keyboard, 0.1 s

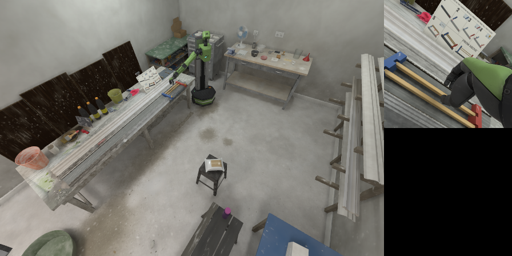R -384 1532 2240, 1 100 -1, -86 2 51, 24, tips 15 28 124, 21 67 125, 4 67 125, -13 67 122. Base. Camera 2388, -3 76 64, 100 4 0

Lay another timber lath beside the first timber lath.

esc
